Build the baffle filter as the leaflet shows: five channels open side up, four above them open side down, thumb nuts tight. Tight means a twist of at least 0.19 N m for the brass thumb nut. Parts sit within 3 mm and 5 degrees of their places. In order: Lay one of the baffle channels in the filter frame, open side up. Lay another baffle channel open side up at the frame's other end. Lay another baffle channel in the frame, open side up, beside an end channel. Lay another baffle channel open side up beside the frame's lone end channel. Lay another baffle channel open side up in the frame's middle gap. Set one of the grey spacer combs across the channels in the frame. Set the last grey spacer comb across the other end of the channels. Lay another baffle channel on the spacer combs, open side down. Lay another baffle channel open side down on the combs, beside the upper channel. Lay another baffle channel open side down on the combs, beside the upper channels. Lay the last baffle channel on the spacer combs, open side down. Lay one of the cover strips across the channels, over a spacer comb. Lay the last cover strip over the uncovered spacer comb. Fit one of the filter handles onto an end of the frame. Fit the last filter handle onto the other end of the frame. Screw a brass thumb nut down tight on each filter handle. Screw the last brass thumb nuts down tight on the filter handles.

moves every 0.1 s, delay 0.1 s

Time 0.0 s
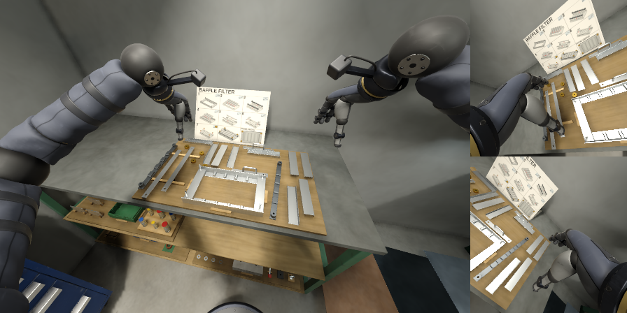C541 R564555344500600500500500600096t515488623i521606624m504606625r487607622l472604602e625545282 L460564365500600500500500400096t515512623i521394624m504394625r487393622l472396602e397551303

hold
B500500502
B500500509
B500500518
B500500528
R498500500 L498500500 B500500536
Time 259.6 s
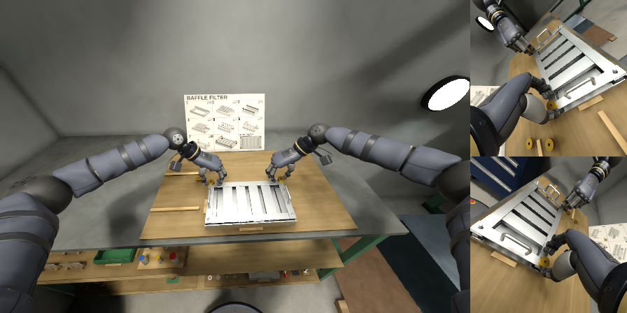C541 R545617354501600500400501495035t511518625i524568625m506569625r490542559l478541553e614556296 L480618354499600500400499494034t518481625i524431626m506433625r490460560l478459554e399570302

R514500493t506510499 L486499508t494491499
R518500503t503507499l501500501 L482500497t498494499r500499501l501501500
R509500511t500501500r500500502l501499502 L490500487t501499500m500499500r500500502l501501502
R502500517m500497499l501499503 L498500482t502501500i500502499
R501501520t499498501m500494499e488499511 L499501481r500500502
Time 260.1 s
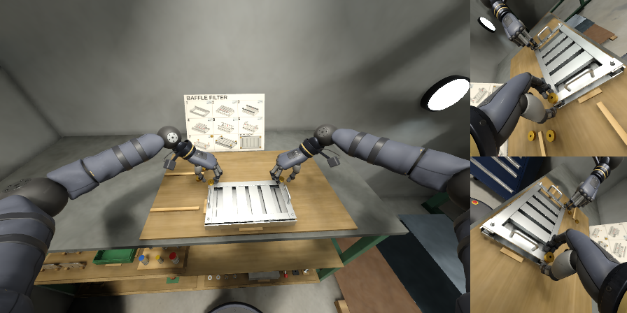C541 R549617356500600500400500494029t516527624i524570625m506572626r490541561l479540556e614557295 L475617352500600501400500494029t514473624i524429626m505430626r490459562l479460557e395571299

R495500516m500494499r500499502e488498511 L505502484i499505499r500500502l500500501
R484500507m500498500e489498509 L516502493i500501500m501505499e507499506
R482500496i499495499m500501500 L518500504m501505499e513497511
R494500488i500499500r500500501l500500501 L507499512i500499500m500501500r500501501l500500501
R501500483r500500501 L500500516
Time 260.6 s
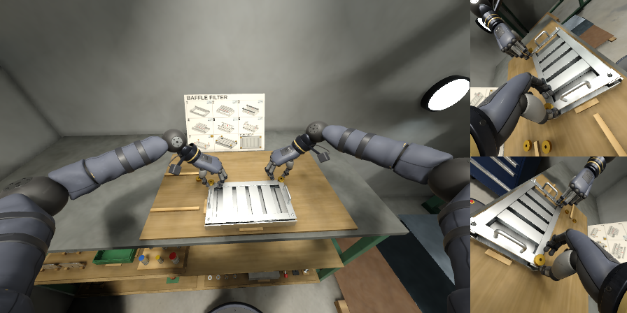C541 R545617357500600500400500495030t511523625i523568625m506568625r490540563l479539557e611556298 L480618350500600500400500495030t520477625i524432625m506433625r490459564l478460558e397570300

R498500480l500500501 L501500519t495497499m500499500
R501500484t506506499 L498500516t492494499
R514500493t506510499 L486499508t493491498
R519500503t503507499 L482500497t497493499
R509500511t500501500r500500501l500500501 L490500487t501499500r500500501l501501501
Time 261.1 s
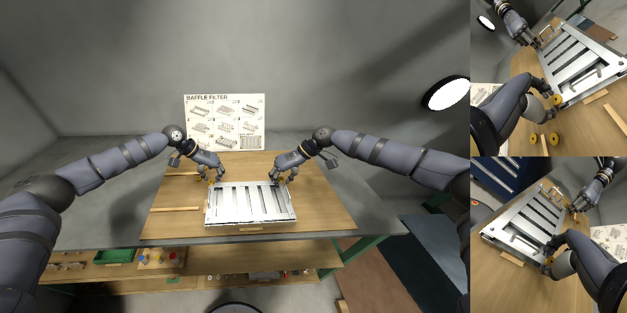C541 R549617352500600500400500495028t517527624i524568625m506571626r490540564l479539558e616556293 L476617355500600500400500495027t513473624i524430625m506432625r490460565l478460558e397570300

R501500517t499498500 L498500482t502501501
R501501520t498498500m500494499e488499511 L499501480i500505499
R495500516m500495499e488498511 L505501484
R484500507i499495499e490498508 L516501493t501501500m500505499
R483500496i499495499m500501500 L517500504i500500501m500504499
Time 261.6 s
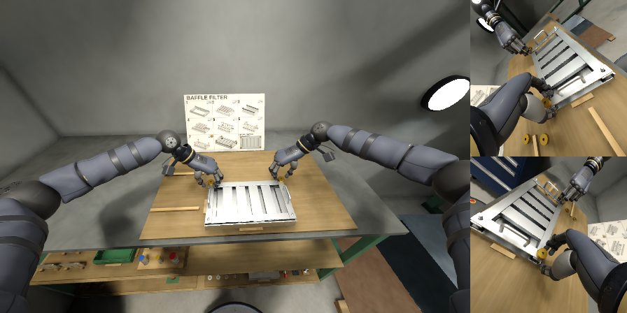C541 R546618360500600500400500495027t515526624i524569625m506567625r490540565l479539559e610557298 L479618348500600500400500495027t515474625i524432625m506431625r490460566l479461559e394571299

R494500488i500499500m500501500 L507500512m500501500
R501501483t501501500 L500501516i500499500
R498501480 L502500519t495497499
R501501484t507505500 L498499516t493494499
R514500493t507509500 L486499508t493491498
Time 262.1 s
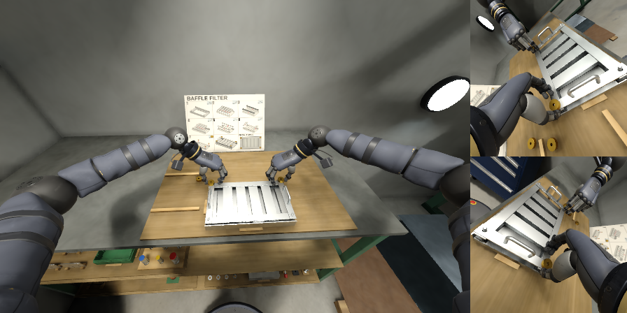C541 R545618352501600500400501495032t514521625i524568625m506568625r490540565l479539559e614557295 L480618355500600500400500495032t515479625i524432625m506432625r490460566l479461559e399571302

R518500503t504507499 L481500497t497493499
R509500511t500502500r500500501 L490500487t501499500
R502500517t498499500e490499510 L498500482t502501501i500502500e489497493
R501500520m499495499e488498512 L499501481i500505500e488496492
R495499516m500495499 L505501484i500505499
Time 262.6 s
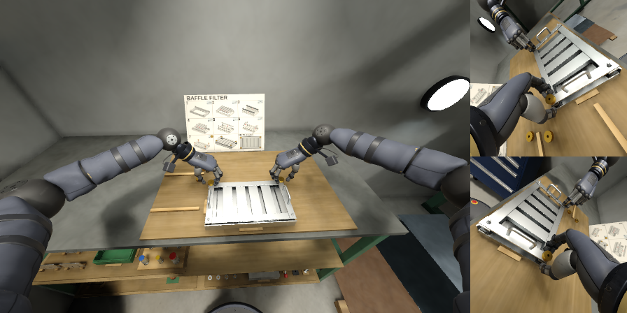C541 R549618358500600499400500494030t516526624i525573626m506569625r490540566l479539559e613556296 L475617350500600501400500495030t514474625i524431626m506427626r490460566l479461559e393570298

R484500507i498495499m500498500 L516501493i500502500
R483500496i499495499m501500500 L518501504i500500499m500505499
R494500488i500499500m500501500 L507500512i500499501m500501500
R501500483 L500499516i500499500
R498500480i500501500 L501499519t495497499m500499500
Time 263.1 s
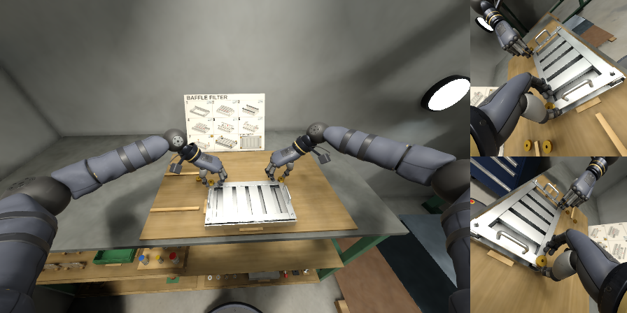C541 R545618356501600500400501495032t510521625i524568625m506568625r490540566l479539559e612556297 L480618352499600500400499495032t520479625i524432626m506433625r490460566l479461559e397571301

R501501484t507506499 L498500516t493494499
R514501493t507510499e511498489 L486500508t494491498
R519500503e506498494 L482500497t498493498
R509499511t500501500 L490499488t501499500
R501500517t498499500 L498500482t502502501
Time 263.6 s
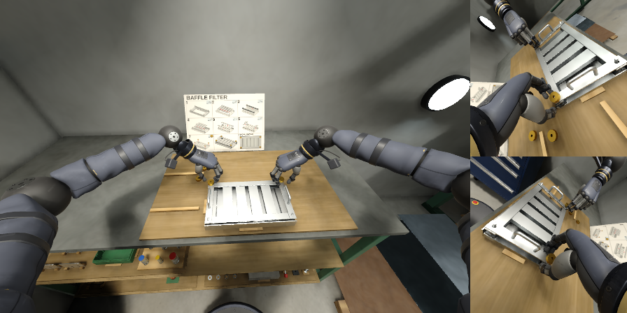C541 R549618354500600500400500495028t517527624i524568625m507573626r490540566l479539559e615556294 L475618354500600501400500495027t513472624i524428626m506432625r490460566l479461559e396571300

R501500521t498498500m499494498 L499501480i500505499
R495500516m500495499 L505501484t501501500i500505499
R484500506i499495499 L516501493i500501500
R483500495i499495499m500501500 L518501504m500505499e513498511
R494500488i500499500m500501500e506495495 L507500512m500501500
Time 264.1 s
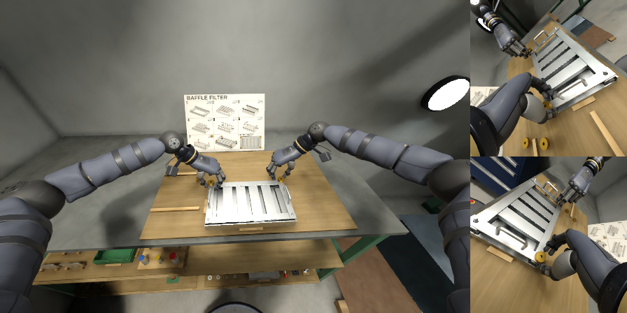C541 R545618359500600500400500495029t514524624i524568625m506567625r490540566l479539559e610557298 L480618349500600500400500495028t516475624i524432625m506432625r490460566l479461559e396571300

R501500483 L499499516
R498501480 L501500519t495497500m500499500
R501501484t506506500 L498500517t492495499
R514500493t506509499 L486499508t493491499
R519500504 L482500497
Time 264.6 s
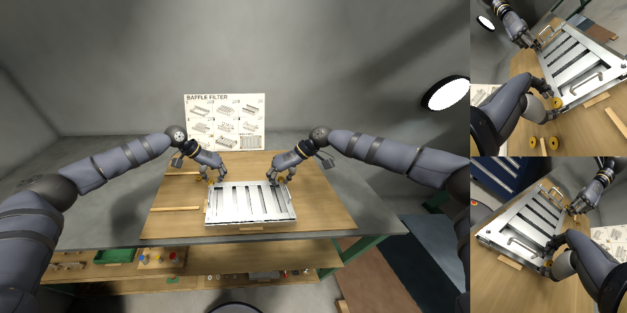C541 R547618352500600500400500495028t516525624i524568625m506568625r490540566l479539559e616556293 L478618356500600500400500495028t514475624i524432625m506432625r490460566l479461559e398570301

R509500511t500501500 L490500487500500500500t501499500
R501500517 L498500482t502501500
R501500521t498498501m499494499 L499501481t502502500i500505499
R495500516t499499500 L505502485
R484501507e489497509 L516501493m501505499e506498505
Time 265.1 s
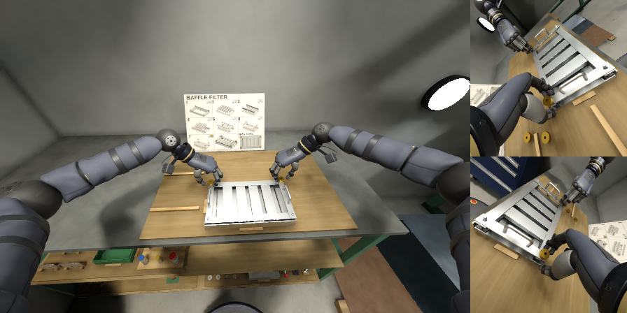C541 R548618359500600500400500495029t515525625i524571626m506568625r490540566l479539559e612557297 L476618348500600500400500495029t515474624i524432625m506428626r490460566l479461559e393571298

R483500496i499495499m500501500 L518500503m500505499e512497510
R494500488i500499500 L506500512i500499500m500501500
R500500483 L499500516
R498500480i500501500 L502499519
R502501484t507506500 L498499516t494494499
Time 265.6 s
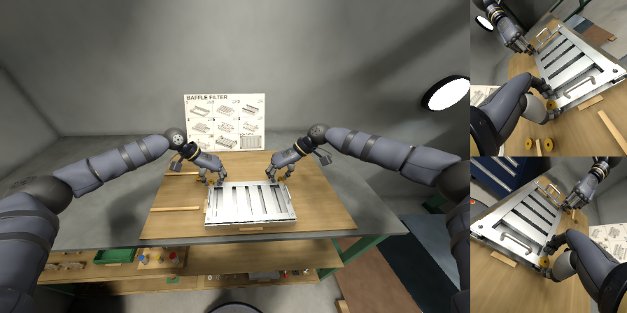C541 R545618354501600500400501495035t511518625i524568625m506569625r490540566l479539559e613556296 L480618354499600500400499495034t518481625i524432625m506432625r490460566l479461559e399570302

R514500493t507510499 L486500507t495491499
R519500499 L481500501
Rt500501500 L489499499t500499500
R503500499t498499500 Lt501501500
R502500500m500495499 L499501500i499505500
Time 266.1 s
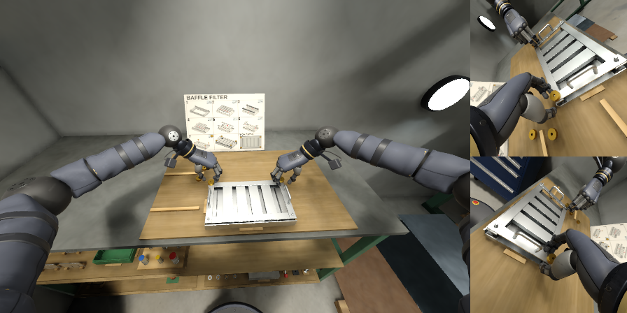C541 R550618352500600500400500495029t517526624i524568625m506572626r490540566l479539559e617556292 L475618356500600500400500495029t514473624i524427626m506432625r490460566l479461559e397571300

Li499506500
R501500504m500494498 L499500495i499507499
R499500512m500493498e492498508 L500500488i500507499
R499500518m499492498e488498512 L500501483i500508498
R501500521m499491498 L499501480i500509498
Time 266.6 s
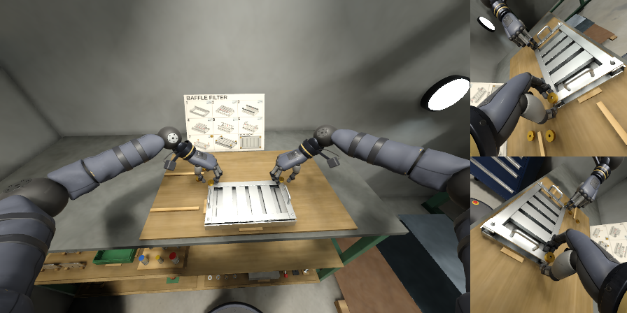C541 R549618356500600499400500494030t515526624i524570625m507571626r490540566l479539559e614556295 L475618352500600501400500495029t514474624i524429626m506430626r490460566l479461559e395571299

R496500516m499492498 L504501484
R484500506i499494500m500498500 L516501493i500502500
R483500496i499495500m500503501 L518501504i500497501m500505498
R494500488i500499500m500504501 L507500512i500496501m500501499
R500500483 L500499516
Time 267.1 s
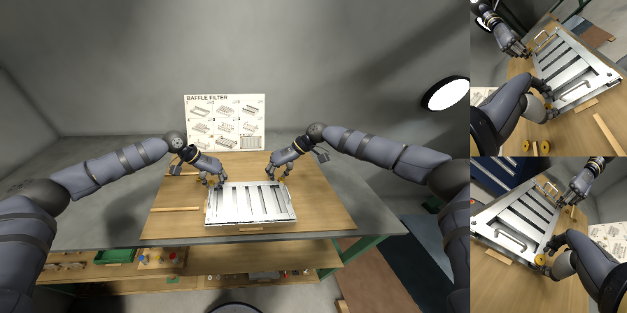C541 R545618358501600500400501495029t511523624i524567626m506567625r490540566l479539559e611557298 L480619350499600499400499495029t519477625i523434625m506433625r490460566l479461559e397571300

R498500480m500502500 L502499519i500498500
R502501484t507506500i500501500e510496491 L498499516t493494499m500499501e507497506
R514501493t507509500 L486500508t494491499e495495498
R518500503t503506500 L481500497t498493499e487499491
R508499511t499501500 L490499487t501499500e487501490
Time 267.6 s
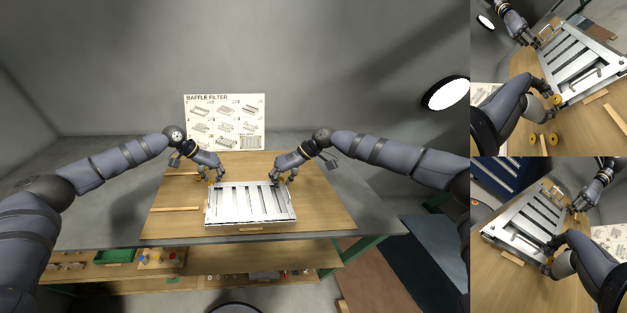C541 R549618352500600500400500495028t517527624i524568625m506571626r490540566l479539559e616556293 L476618355500600500400500495028t513473624i523430626m506431626r490460566l479461559e397570300

R502500517t498499500 L498500482t502501500e489499492
R501500520m500494499 L499501480i500505499
R495500516 L505501485i500505499
R484500506i499494499m500498500 L516501494i500502500m501506498
R483500496i499495499m500501500 L518500504i500500501
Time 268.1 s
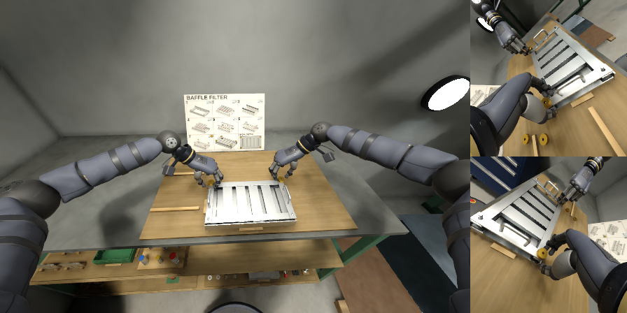C541 R546618360500600500400500495027t515526624i524569625m506567625r490540566l479539559e610557298 L478618348500600500400500495027t515474624i524433625m506431626r490460566l479461559e395570299

R494500488i500499500m500501500 L507500511i500499500m500501499
R501500483 L500500516t499499500i500499500
R498501480 L501500519t495497500m500499501
R501501484t506506499 L498500516t493495499
R514501493t506509499e511497489 L486500508t493491498
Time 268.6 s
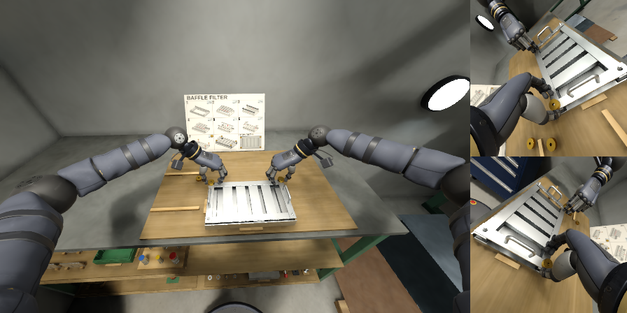C541 R545618352500600500400500495031t514522625i524568625m506568625r490540566l479539559e615556295 L480618355500600500400500495032t515479625i524432625m507432626r490460566l479461559e399571302

R518500503t503507499 L482500497t497493499
R509499511t500501500 L490499488t500499500
R502500517t499499500 L498500482t502501501
R501501521m499494499 L499501481i500505499
R495500517 L505502485i500505499m500502499
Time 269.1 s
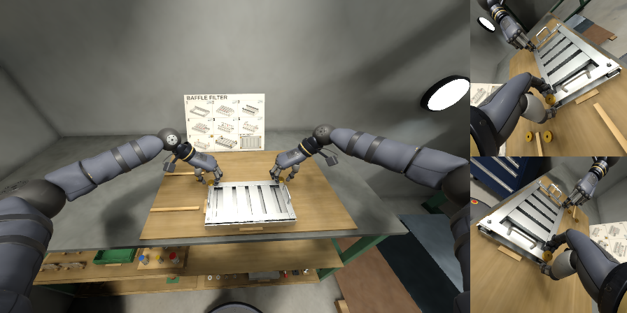C541 R549618358500600500400500494030t516526624i525573626m506569625r490540566l479539559e613557296 L476618350500600501400500495030t514474625i524431625m506427627r490460566l479461559e394571298

R484500507t499499500 L516502493i500501500m500505498
R483500495i499495499m500501500 L518500503m500505498e512498510
R494500488i500499500e505496496 L506499512m500501500
R501500483e510495492 L499499517t499499499
R498501480t505503500i500501500 L502500519
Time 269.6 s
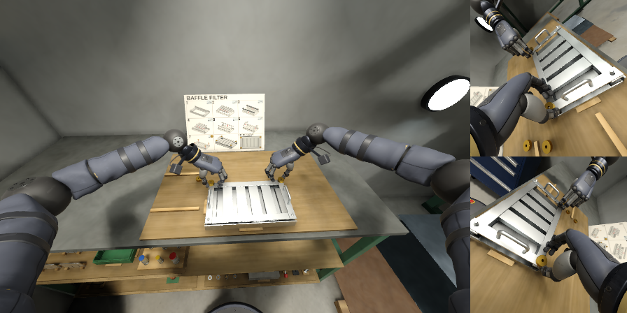C541 R545618356501600500400501495032t510521624i524568625m506568625r490540566l479539559e612556297 L480619352499600499400499495032t520479625i524432625m506432625r490460566l479461559e397571301

R501501484t507506500 L498499515t494495498
R514500493t507509500 L486499508t494491498
R518499503t503507500 L482500497t498493499
R509499511t500501500 L490500487t500499500
R502500517t498499500m500497499 L498500482t502501501
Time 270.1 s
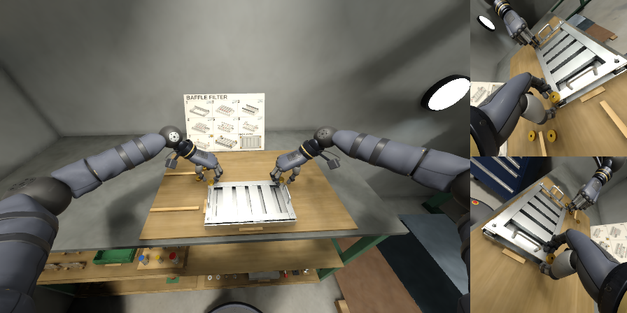C541 R549618354500600500400500495028t517527625i524568625m507573626r490540566l479539559e615556294 L475618354500600500400500495028t513473624i524428626m506432625r490460566l479461559e396571300

R501501520m500494499 L499501481i500505499
R495500516m500494499 L505501484i500505499
R484500506i499494499m500498500e489497509 L516501493i500501499e506498505
R483500496i499495499m500501500 L517500504i500499500m500504498
R494500488i500499500 L506500512m500501500
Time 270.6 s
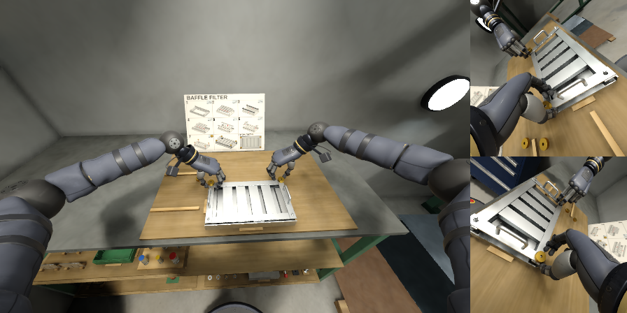C541 R545618359500600500400500495028t514524625i524568625m506567625r490540566l479539559e610556299 L480618349500600500400500495028t516475625i524432625m506432625r490460566l479461559e396571300

R500501483 L500500516
R498501480 L502500519t495498499
R502501484t507506499 L498500516t493495499
R514500493t507510499 L486499508t494491498
R518500503 L482499497
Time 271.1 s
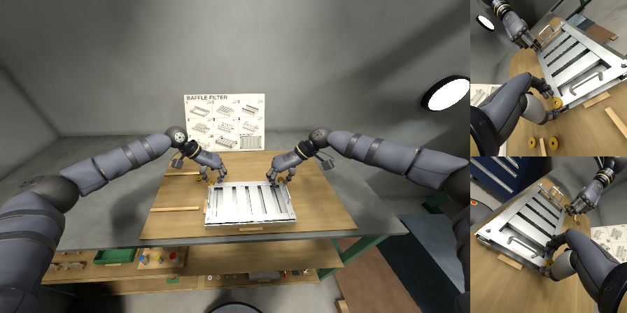C541 R547619352500600500400500495028t516525624i524568625m507568625r490540566l479539559e615556293 L477619356500600500400500495028t514475624i524431625m506432626r490460566l479461559e398571301

R509500511t500501500 L490500487t501499500
R502500517t498499500e489499511 L498501482i500502500
R501500520t498498500m499494498e488498511 L499501480i500505500
R495500516m499494498 L505501484t501501500i500505499m500502499
R484500506m500498499 L516501494i500502499m500505498
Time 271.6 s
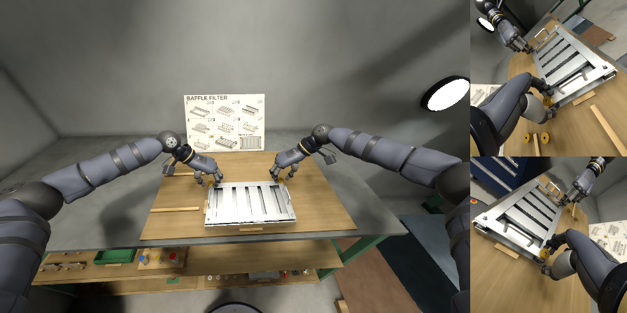C541 R549619359500600500400500495029t515526624i525572626m506568625r490540566l479539559e611557297 L476619348500600500400500495029t515474624i524432626m506429626r490460566l479461559e393572297

R483500496i498495499m500500501 L517500504i500500499m500504498
R494500489i499499500m500501501 L506500512i500499500
R500500484 L500500516t499499500m500500501
R498501480t504503500 L502500519m500499501e511497509
R502501483t507506500e511496490 L498500516t493494500
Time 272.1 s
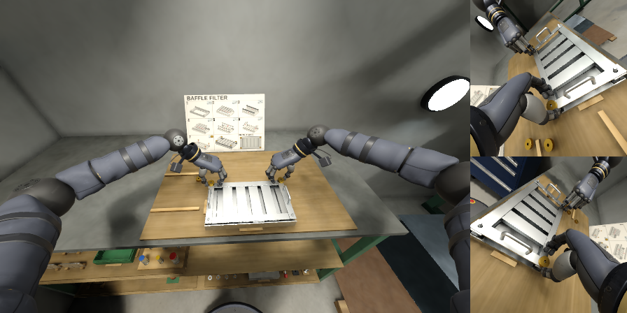C541 R545619354501600500400501495035t511518625i523568625m506568625r490540566l479539559e614557296 L480619354500600500400499495035t519482625i524432625m506432625r490460566l479461559e399571302

R514500492t507510500 L486499508t494491499
R518499503 L482499497
R508500511t500501500 L490499487t501499500
R502500518t498499500 L498501482t502501500i500502500
R501501521t498498500 L498502480i500505500
